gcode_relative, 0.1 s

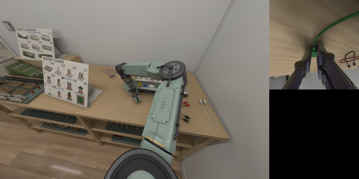R 676 60 26, -37 -49 -79, 53 -81 26, 11. Base. Camera 238 13 532, 72 11 -68, 15 -99 0

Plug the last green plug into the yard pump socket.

G91 G1 X2.2 Y-1.5 Z20.5 A0.5 B-0.4 C0.0 S0.0
